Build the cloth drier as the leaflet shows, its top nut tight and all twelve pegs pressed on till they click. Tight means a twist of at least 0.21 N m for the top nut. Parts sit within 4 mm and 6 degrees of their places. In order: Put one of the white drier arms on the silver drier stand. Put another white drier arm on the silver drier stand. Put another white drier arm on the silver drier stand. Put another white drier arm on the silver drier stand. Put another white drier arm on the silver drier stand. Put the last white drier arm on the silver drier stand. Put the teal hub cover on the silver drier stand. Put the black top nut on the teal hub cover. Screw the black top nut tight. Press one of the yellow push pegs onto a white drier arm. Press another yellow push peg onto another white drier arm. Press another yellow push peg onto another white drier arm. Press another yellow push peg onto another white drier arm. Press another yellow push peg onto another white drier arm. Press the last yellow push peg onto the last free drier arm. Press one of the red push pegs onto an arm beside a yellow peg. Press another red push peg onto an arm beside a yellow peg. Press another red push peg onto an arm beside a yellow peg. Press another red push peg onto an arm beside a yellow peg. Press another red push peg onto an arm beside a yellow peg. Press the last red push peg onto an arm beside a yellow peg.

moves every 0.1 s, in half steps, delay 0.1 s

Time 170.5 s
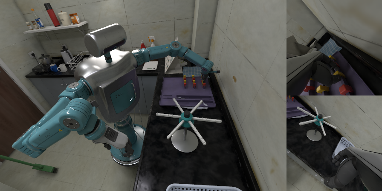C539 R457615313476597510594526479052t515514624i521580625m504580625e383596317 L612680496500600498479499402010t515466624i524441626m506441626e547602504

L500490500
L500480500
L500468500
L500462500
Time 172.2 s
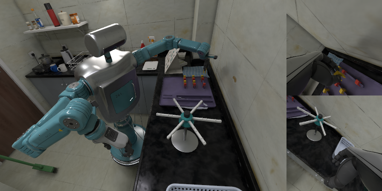C539 R457615313476597510594526479052t515514624i521580625m504580625e383596317 L606643488500600498442498419010t515466624i524441626m506442625e539593521

L446414421501560502500
L442426416500560500500
L438440411500560500500
L435452406501562502500
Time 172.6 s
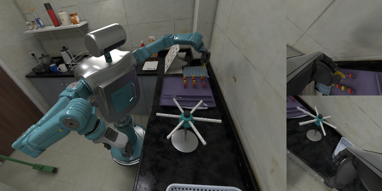C539 R457615313476597510594526479052t515514624i521580625m504580625e383596317 L595623472500600499412499452010t515466624i524441626m506442625e537590523

L431464402500562503500e505474484
L430476400500560503500e507472480
L430486400498560501500t501493498i499505499m500504499e510474473
L430494397498562501500e511478472
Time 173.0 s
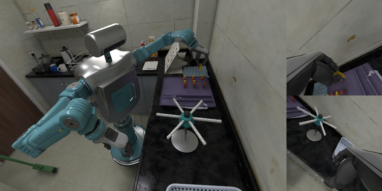C539 R457615313476597510594526479052t515514624i521580625m504580625e383596317 L578614449500600501400500501010t515466624i524441626m506442625e539584518

L429500396498562501500e514478462
L426502395500560503500e515474456
L426502395500560503500
L425502394498562501500
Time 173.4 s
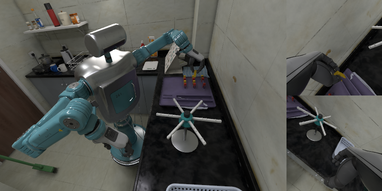C539 R457615313476597509594526479052t515514624i521580625m504580625e383596317 L565614430500600501408500539010t515467624i524442626m507442626e541580512

L426504391498562501500
L423504388498560504500e514476425
L422502389498558504500
L425502394498556501500
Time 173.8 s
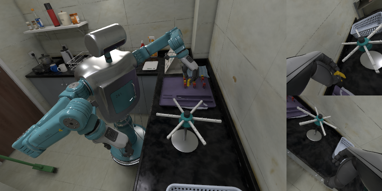C539 R457615313476597509594526479052t515514624i521580625m504580625e383596317 L549614407500600501435499576010t515467625i524442626m507442626e545575498

L434510405498548501500
L443520418497540502500
L457534440498532504500e503510448
L473542460500524503500
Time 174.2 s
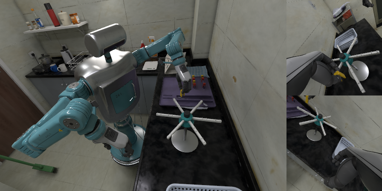C539 R457615312476597509594526479052t515514624i521580625m504580625e383596317 L535616387501600501466500594010t515467625i524442626m507442626e546573480

L486540478498514501500
L493530490
L496516498
L499506498
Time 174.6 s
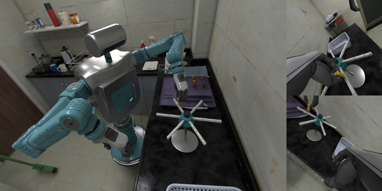C539 R457615313476597510594526479052t515514624i521580625m504580625e383596317 L531624382500600500477500597010t515467625i524442626m507442626e547577475

hold
hold
L503506500494502502500t502490497i499505498
L503514500490506503500t502485495i498507497m499506497
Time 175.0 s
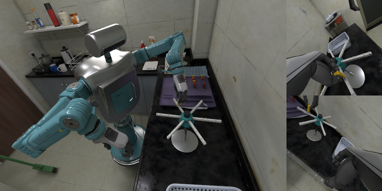C539 R457615312476597510594526479052t515514624i521580625m504580625e383596317 L531624381500600499477500597010t515467624i524442626m507442626e547577476

L501518502t502483494i498509496m499508496
L500520500
L499520498498500501500
L500520500
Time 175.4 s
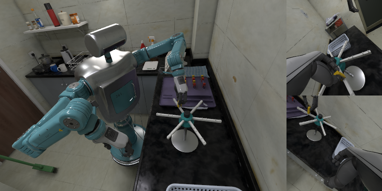C539 R457615312476597510594526479052t515514624i521580625m504580625e383596317 L531628381499600495480504598009t516466624i524442625m506442625e548581478

L501520502
L500518500
L500516500
L500518500
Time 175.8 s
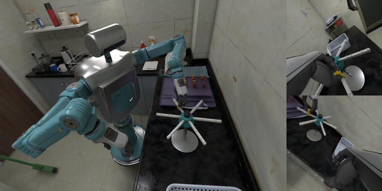C539 R457615313476597510594526479052t515514624i521580625m504580625e383596317 L531631381498600494480505598009t516466624i524442625m506442625e549582478

L500516500
L500514500
hold
hold
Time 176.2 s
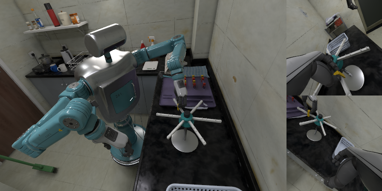C539 R457615313476597509594526479052t515514624i521580625m504580625e383596317 L531633381498600494480505598009t516466624i524442625m506443625e549583478

L501506502t501487496i499506498m500505498
L501500502t500496499i500502499m500502499
L500498500t500501500i500499500m500499500
L500496500t500502500i500499500m500499500
L500494500t500502500i500498500m500498500
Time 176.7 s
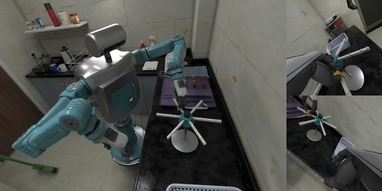C539 R457615312476597510594526479052t515514624i521580625m504580625e383596317 L531633381498600495480505598011t516467624i524441625m506442625e549583478

L500490500t500502500i500498500m500498500
L500482500t500504500i500495500m500494500e496482501
L500476500i500495500e496482501
L500474500
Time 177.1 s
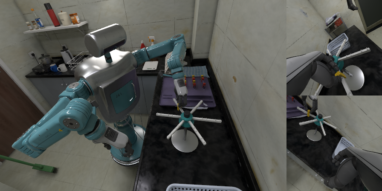C539 R457615313476597510594526479052t515514624i521580625m504580625e383596317 L531631381498600495480505598016t515470624i524438625m506439625e548581478

L501472504t500501500
L512456529502502499500
L521448562502504499500
L531464594500506500500
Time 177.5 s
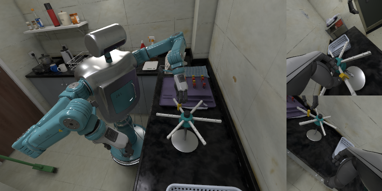C539 R457615312476597510594526479052t515514624i521580625m504580625e383596317 L533622386499600495481504598023t515472624i524435625m506434625e548578485

L540486617501508502500
L546498628503510500500e478534627
L546500631503512500500
L544500632503512500500t500499500
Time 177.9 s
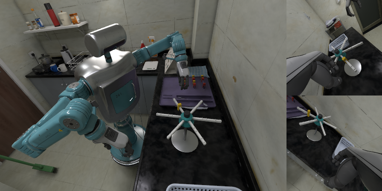C539 R457615313476597510594526479052t515514624i521580625m504580625e383596317 L540618407499600495486504599023t515472624i524435625m506434625e545583504

L544502632503510500500
L545502634503510500500
L545502634504512499500
L546502631504512499500
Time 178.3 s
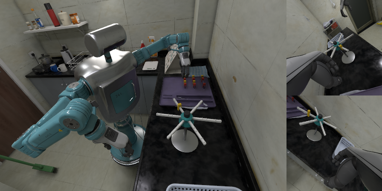C539 R457615313476597510594526479052t515514624i521580625m504580625e383596317 L549618436498600496494504600022t515472624i524435625m506434625e535594528

L546502631504512499500
L546508631503512500500e454532542
Re500504500 L546516631503510500500e463534530
L544536625504510499500
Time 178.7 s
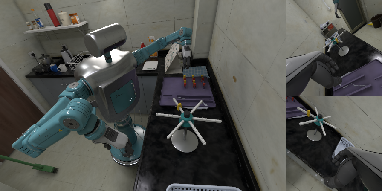C539 R457615313476597510594526479052t515514624i521580625m504580625e383596317 L559619464499600497503503600022t515471624i524435625m506434625e523601540

L540558617504512499500
L536582605504512499500
L532598593503510500500
L525612576503510500500e482516509
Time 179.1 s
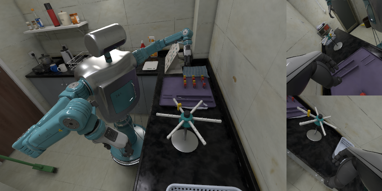C539 R457615313476597510594526479052t515514624i521580625m504580625e383597317 L567630489499600498511502599022t515471624i524435625m506434625e516606545

L520616560503510498500e492514503
L515610544503508498500e496510501
L510600530503506498500e503504498
L506586518502506499500e506504495
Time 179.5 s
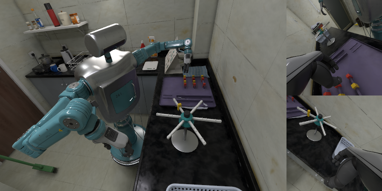C539 R457615313476597510594526479052t515514624i521580625m504580625e383597317 L572654502499600499518501598022t515471624i524435625m506434625e513609546

L504572509502504499500
L501554504
L500538503
L500520500
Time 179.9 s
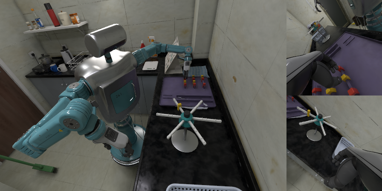C539 R457615312476597510594526479052t515514624i521580625m504580625e383597317 L573670505500600500521500598022t515471624i524435625m506434625e515609545

L500508500
L500500500
hold
L500502500
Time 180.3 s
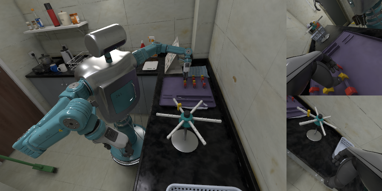C539 R457615313476597510594526479052t515514624i521580625m504580625e383597317 L573673505500600500521500598022t515471624i524435625m506434625e515609544

L500512500497502500500
L500522500
L500528500497500500500
L500528500
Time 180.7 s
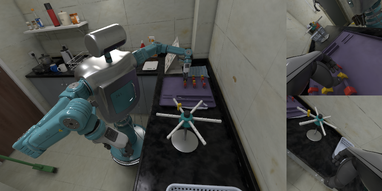C539 R457615313476597510594526479052t515514624i521580625m504580625e383597317 L573676505500600499522501598022t515471624i524435625m506434625e516609544

L500520500
L500512500
hold
hold
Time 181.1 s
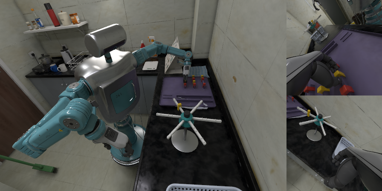C539 R457615313476597510594526479052t515514624i521580625m504580625e383597317 L573680505500600498522502598022t515471624i524435625m506434625e517609543

Lt500497500i500502500m500503500
Lt500495500i500505500m500505500
Lm500505500
Lt500496500i500505500m500505500
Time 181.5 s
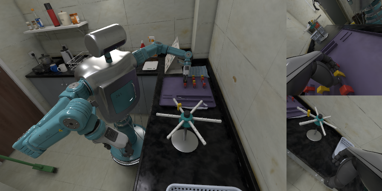C539 R457615313476597510594526479052t515514624i521580625m504580625e383597317 L573680505500600498522502598016t516468624i524437625m506438626e517609543

Lt500496500i500505500m500505500
Lt500501500i500505500m500506500
Lt500497499i499501499m500501499
Lt500492498i499502499m500502498
